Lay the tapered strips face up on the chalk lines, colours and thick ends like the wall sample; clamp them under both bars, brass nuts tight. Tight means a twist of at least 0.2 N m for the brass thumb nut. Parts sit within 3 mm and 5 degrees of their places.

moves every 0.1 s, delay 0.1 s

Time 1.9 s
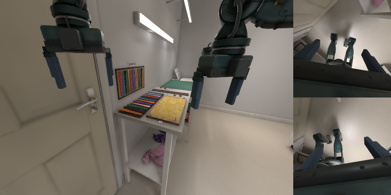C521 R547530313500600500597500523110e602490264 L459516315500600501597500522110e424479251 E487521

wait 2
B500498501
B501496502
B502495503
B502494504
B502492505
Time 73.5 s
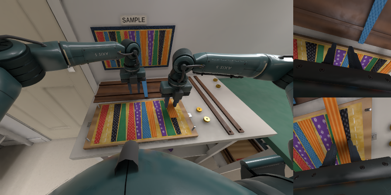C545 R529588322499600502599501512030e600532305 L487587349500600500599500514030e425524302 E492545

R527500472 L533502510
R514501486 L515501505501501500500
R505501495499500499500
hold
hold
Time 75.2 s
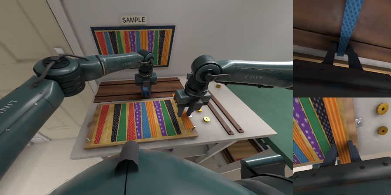C545 R539588311500600501599500512030e613533294 L498599358500600501599500511029e446534304 E492545

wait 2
L500500500500500500496
L500499500
L500494500
L499488499500499500500
L494479496500487500500
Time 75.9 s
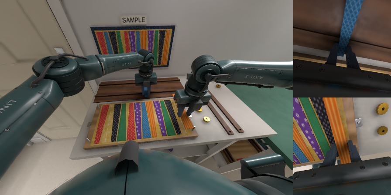C545 R539588311500600501599500512030e613533294 L498597358500600501599500511021e445533304 E492545

L486472492500472500500
L478478487499458499500
L474489483499447499500
L471496482499442500500e466484493
L471499482499441500500e468484491
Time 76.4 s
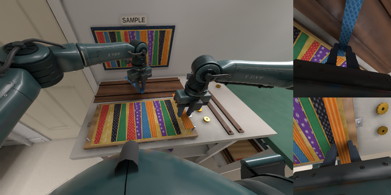C545 R539588311500600501599500512030e613533294 L490588352500600501577499564021e433525303 E492545

L472500483499442499500
L472500483499442500500
L471500482499441500500
L471501482500441500500
L471500482500442500500e475486485
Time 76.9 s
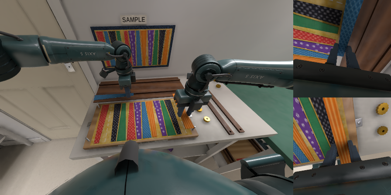C545 R539588311500600501599500512030e613533294 L474587343500600501477499597021e416518297 E492545

L472500483499441500500e477485484
L472500483499441500500e477487483
L472500483499443500500e478488482
L476500485500451500500
L482500489500463500500
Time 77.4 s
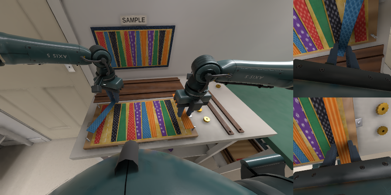C545 R539588311500600501599500512030e613533294 L458588333500600501403500524021e402511288 E492545

L490500494500479500500
L497500498499492500500
hold
hold
hold
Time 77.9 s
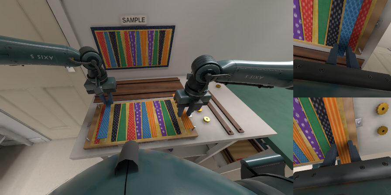C545 R539588311500600501599500512030e613533294 L454588330500600500401500489021e398509285 E492545

R500506500 L500506500
R500514500 L500514500500501501500
R500520499 L500520500
R500521499 L500522500501501500500
R500515500 L500515500
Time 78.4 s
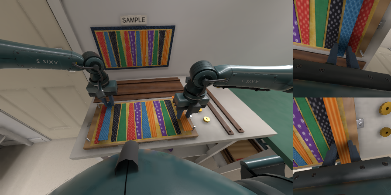C545 R539594311500600501599500512030e613535294 L454593330499600500401499490021e399512286 E492545

R500508500500501500510 L500508500500501500510
R500502500500501500506 L500502500500500500505
hold
L500500500500500500500
R500499500 L500499500
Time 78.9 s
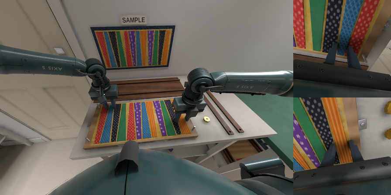C545 R539598311500600501599500511036e613537294 L454597330500600501400500490026e399514287 E492545

R500495500 L500495500
R502489501 L499488500500499499500
R508482507 L492477496500492497500
R516479515500500500497 L483467492500484494509
R530486526 L470464485500471489500e462490458
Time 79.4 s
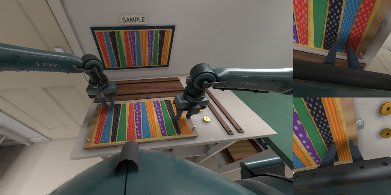C545 R541593312500600501599500511036e614535293 L452592330502600501401502485026e396512285 E492545

R541495537 L458466480498460485500e452498442
R547502542 L452468477495454482500e452509435
R549505543 L451470477492454481500
R549506544 L452470477489455481500
R549506544 L451470476486455480500e475535443
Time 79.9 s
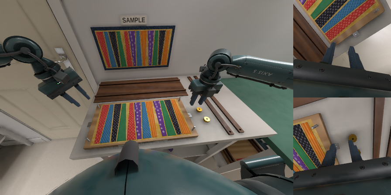C545 R562591331500600500599500511033e621535283 L430573319528596506439523424035e373513255 E492545

R546505541 L451470477484457480500
R539504535e496498505 L453472478482461481500
R525503523 L465479483485471485500
R512502511 L478487490490483490500
R504502505 L489494495494492495500
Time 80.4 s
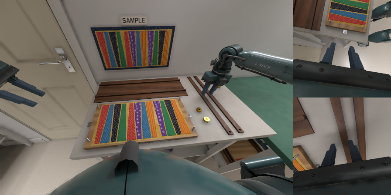C545 R584593350500600500599500511033e620536284 L407559308554584511512506401035e364529229 E492545

hold
hold
L500500501500500501500
hold
R500501500
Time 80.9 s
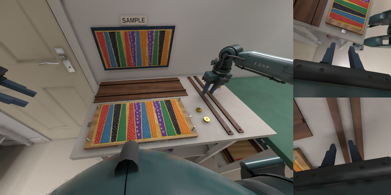C545 R585593352501600501599499511033e620536285 L404557307556582511520500402035e364530228 E492545

R500508500
R500516499
R501522499 L500500500
R501522500
R500515500
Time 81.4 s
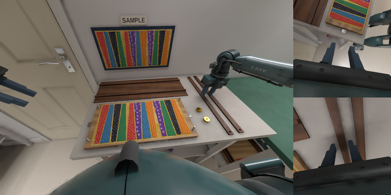C545 R585599351501600501599499511033e620538285 L404557307556582511520500402035e364530228 E492545

R499506500500499500486
R500501500
R500500500500500500500
hold
R500500500500500500496
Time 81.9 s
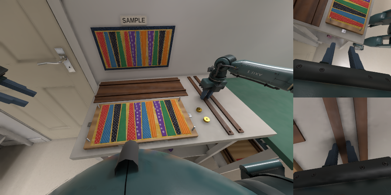C545 R585603351501600500599499512021e620539285 L404557307556582511520500402035e364530228 E492545

hold
R500499500
R500492500
R498482500500501500500
R490469498500505500500
R478462496500511500500
R459471494500519500500
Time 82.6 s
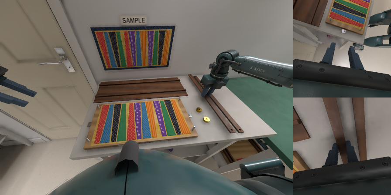C545 R583596351501600501600499509021e620537285 L404557307556582511520500402035e364530228 E492545

R444487491499526500500e484490520
R437497490499530500500e479492525
R436499490500531500500
R434501489500531501500
R436502490500531501500
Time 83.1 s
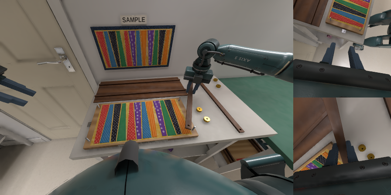C545 R554588347501600500592499462021e610533296 L404557307556582511520500402035e364530228 E492545

R435502490500532500500
R436501490500531500500
R435501489500531501500e454495525
R437502489501531501500e453495521
R437501490501532500500e447497519
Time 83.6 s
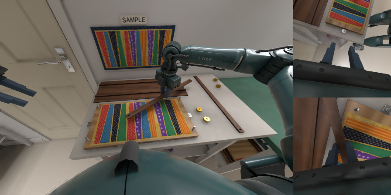C545 R519589341500600500557500418021e589531312 L404557307556582511520500402035e364530228 E492545

R441501490500530500500e450498514
R453501492500523501500
R470500495500515501500
R486500498500507501500
hold
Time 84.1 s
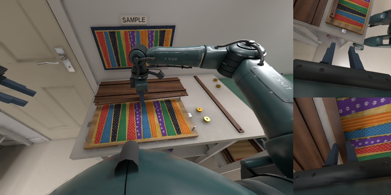C545 R491589336500600500512500401021e564530319 L404557307556582511520500402035e364530228 E492545

hold
hold
R500501500
R500503500
R500506500
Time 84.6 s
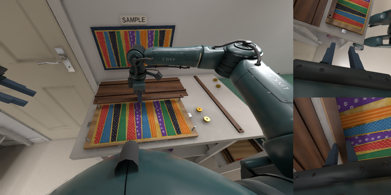C545 R490590336499600500512501401021e564530319 L404557307556582511520500402035e364530228 E492545

R500507500501500499500
R500506500
R500505500500500500500
hold
R501501500
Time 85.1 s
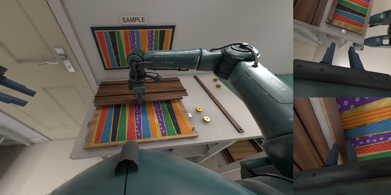C545 R490593336500600501512501401021e564532319 L404557307556582511520500402035e364530228 E492545

R500500500
hold
R500501500
R500503500
R500506500
R500509500
R500511500
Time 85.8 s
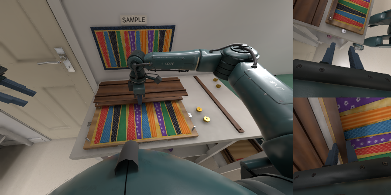C545 R490594336500600501512501401021e564533319 L404557307556582511520500402035e364530228 E492545

R500508500
R500504500500500500510
R500501500500500500508
hold
hold
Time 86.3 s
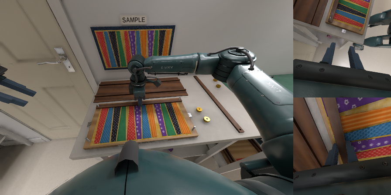C545 R490598336500600501512501401021e564535319 L404557307556582511520500402035e364530228 E492545

hold
hold
R500499500
R500495500
R502489500500501500500
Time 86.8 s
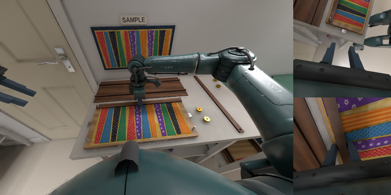C545 R490597336500600501512501401029e564535319 L404557307556582511520500402035e364530228 E492545

R510482502500504500500
R522478504500509500505
R540483507500517500500
R555492509500523500500
R562498511499526500500
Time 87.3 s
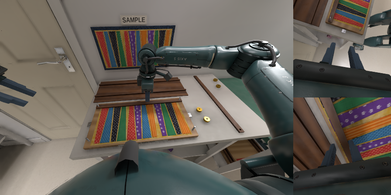C545 R507589339500600501488501401034e579530316 L404557307556582511520500402035e364530228 E492545

R565499511499527500500
R565500511500527499500e547499476
R565500511500528499500e544499473
R564500511500528500500e538501473
R564500511500527500500e536504471
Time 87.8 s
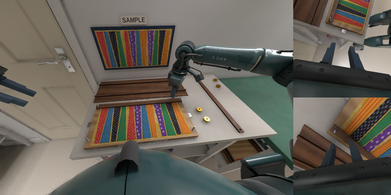C545 R542588345500600501440501420034e604531302 L404557307556582511520500402035e364530228 E492545

R564500511500527499500e531504472
R564501510500527499500e526503473
R565500511500527500500e523501473
R563500511500526500500
R562501511500526500500
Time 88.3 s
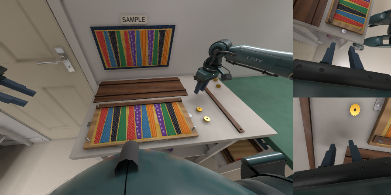C545 R574588350500600500410500455034e616532289 L404557307556582511520500402035e364530228 E492545

R558505509500524499500
R543509507500518499500
R527511504500512499500
R512509502
R503505501500501500500
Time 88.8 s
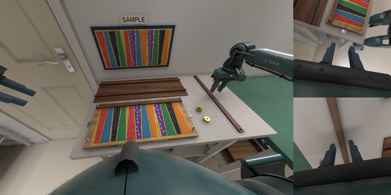C545 R598592354501600500401501489034e621534282 L404557307556582511520500402035e364530228 E492545

hold
hold
hold
R500508500
R500516500
R500522500
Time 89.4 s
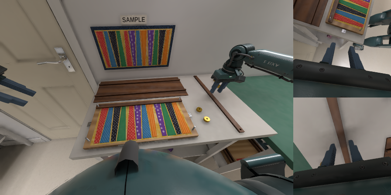C545 R598595354501600500401501488034e621535282 L404557307556582511520500402035e364530228 E492545

R500522501
R500515500501500500500
R500506500501500500485
hold
hold
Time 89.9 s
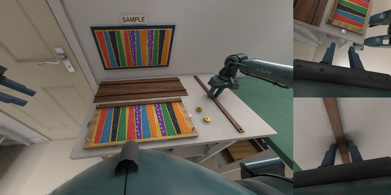C545 R598603354501600501401501488027e621537283 L404557307556582511520500402035e364530228 E492545

hold
R500500500500500500496
hold
R500499500
R500492500
R498482499500499500500
R490469495500496500500
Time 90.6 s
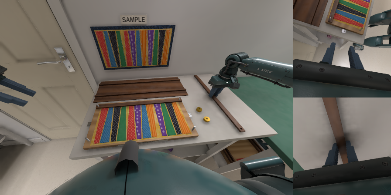C545 R598600354501600501401501488021e621537282 L404557307556582511520500402035e364530228 E492545

R480462489500492500500
R465471479499485500500e502491496
R452487471499479500500e500493499
R446497468500476500500
R444500467500475500500
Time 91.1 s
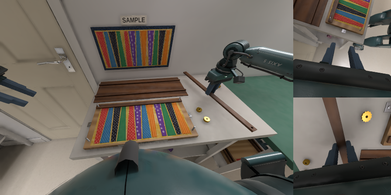C545 R580587344501600501407501463021e622533281 L404557307556582511520500402035e364530228 E492545

R443501466499475501500
R443502466499475501500
R444502467499475500500e483494523
R443501467499475500500
R443501467499476501500
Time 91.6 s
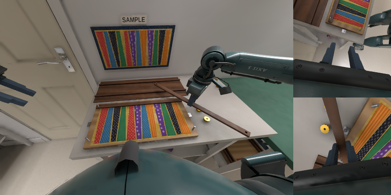C545 R549588326501600501435501424021e617532288 L404557307556582511520500402035e364530228 E492545

R444502467499476501500
R444501467500475501500
R443501466500475501500e453492534
R444501466500475501500
R444501467500475500500
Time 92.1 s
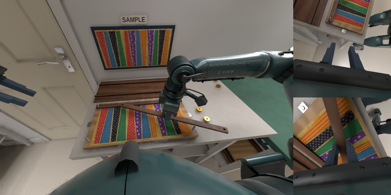C545 R518588307500600501476500403021e597529307 L404557307556582511520500402035e364530228 E492545

R448501470499477500500
R453501473499480501500
R469500482500487501500
R484500491500493501500
R495500497
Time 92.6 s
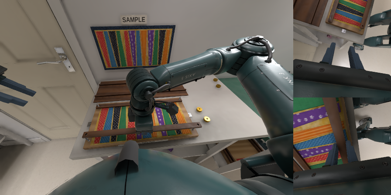C545 R496589294500600500511500401021e568528318 L404557307556582511520500402035e364530228 E492545

hold
hold
hold
R500503501
R501505501
R501506500
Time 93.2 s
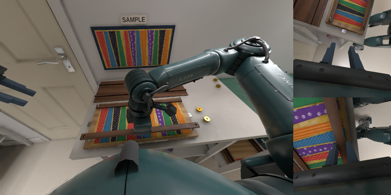C545 R495590293499600500512500401021e567528318 L404557307556582511520500402035e364530228 E492545

R500507499500500501500
R500507500
R501506501
R500503500
hold
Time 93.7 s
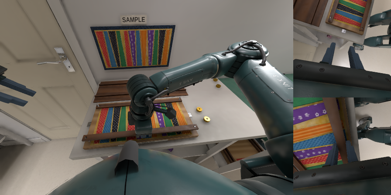C545 R495593293498600500512500401021e567530318 L404557307556582511520500402035e364530228 E492545

R500500500
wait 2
R500503500
R500506500
R500509500500500499500
R500509499
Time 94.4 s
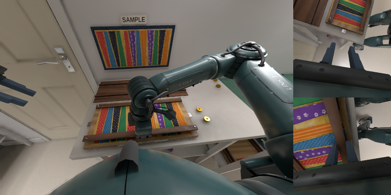C545 R495594293498600500512500401021e567531318 L404557307556582511520500402035e364530228 E492545

R500506500
R500503500500500500510
R500501500500500500508
hold
hold
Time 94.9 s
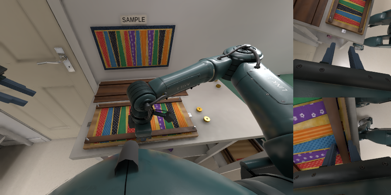C545 R495597293499600500512500401031e566533319 L404557307556582511520500402035e364530228 E492545

hold
R500495500
R501490501
R509482506
R519478513500500499505e523484494
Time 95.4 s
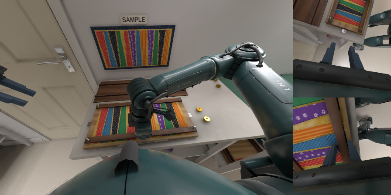C545 R496594294499600500512500401029e567532319 L404557307556582511520500402035e364530228 E492545

R534484524501500498500
R546494533501500497500
R553500537500500497500
R555501538500500497500
R554502537500500496500
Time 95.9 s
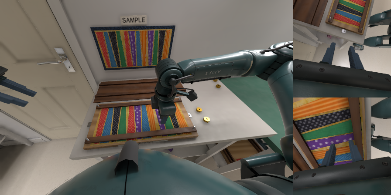C545 R518589309503600501512500401034e589529311 L404557307556582511520500402035e364530228 E492545

R553503537500500496500
R553503538501500496500e533502475
R554502538501500497500e527500476
R553501538501500497500
R554502537501500497500
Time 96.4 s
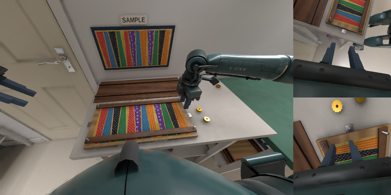C545 R548590330509600501512500401034e609531297 L404557307556582511520500402035e364530228 E492545

R554503537501500496500
R554502538501500496500
R554502538501500497500
R553502538501500497500
R554502539501499497500e497499504
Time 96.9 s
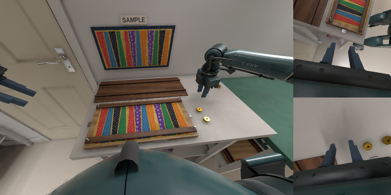C545 R581592352516599502511500401034e616533290 L404557307556582511520500402035e364530228 E492545

R553502539501499497500e494496507
R552501539501500496500e490498511
R551501538501500496500
R548502536501500497500
R541501531501500497500
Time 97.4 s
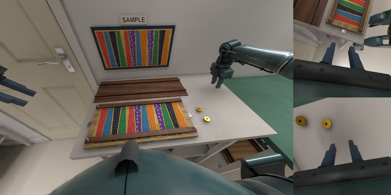C545 R607593370521598502511499401034e612533294 L404557307556582511520500402035e364530228 E492545

R526501520
R511500511
R502500505
hold
R499500501
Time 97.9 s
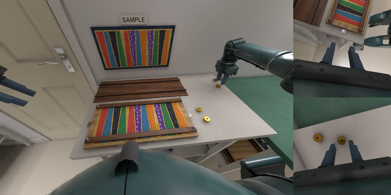C545 R617593377523597502511500401034e606534301 L404557307556582511520500402035e364530228 E492545

hold
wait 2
R501507501
R503515501
R505521501
R505521501
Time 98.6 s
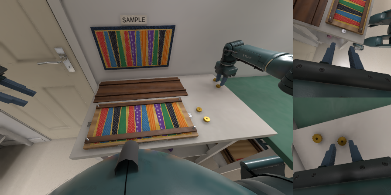C545 R618596378523597502511500401034e605535301 L404557307556582511520500402035e364530228 E492545

R503514501
R501505500500500500488
hold
hold
R500500500
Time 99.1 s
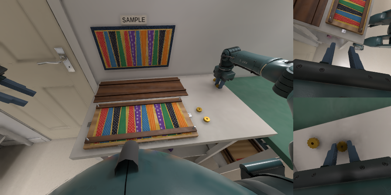C545 R619602378523597502512500401026e604538302 L404557307556582511520500402035e364530228 E492545

hold
R500500500500500500495
R500499500
R500492500
R497483499500499500500
R483471496500494500500
R468464491498488501500
R452472487497483503500
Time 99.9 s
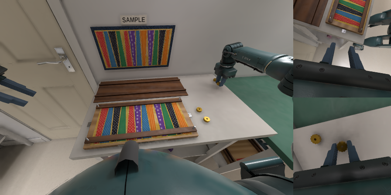C545 R616595377523597503515500401026e606535300 L404557307556582511520500402035e364530228 E492545

R441487484496479504500
R436497483496477503500
R436500483497477503500e498495501
R435501483498476504500
R435501483498476504500
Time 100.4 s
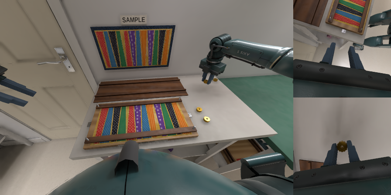C545 R586587369517598506551496414026e609531298 L404557307556582511520500402035e364530228 E492545

R435501483498476503500
R435501483498477503500
R435501483499477503500
R435501484499476502500
R436500484500476502500e472497518
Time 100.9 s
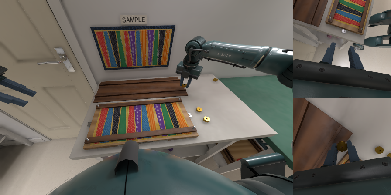C545 R550588360508599508584498445026e601530304 L404557307556582511520500402035e364530228 E492545

R436501483500477503500e470496517
R437501483501477503500
R437500484501477502500
R436500484501477502500
R435501483502477502500
